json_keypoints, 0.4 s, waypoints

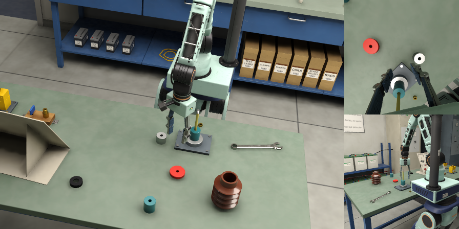R 386 17 83, 0 0 -100, -45 -89 0, 61. Base. Camera 1607 215 1205, -76 -14 -64, -24 97 8
{"arm": {"points": [386.4, 16.4, 202.6, 404.4, 52.8, 82.6, 367.6, -19.5, 82.6]}, "base": [0.0, 0.0, 0.000]}

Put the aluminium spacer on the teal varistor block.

{"arm": {"points": [363.4, -50.5, 197.8, 393.5, -20.5, 77.9, 334.3, -80.3, 77.6]}}
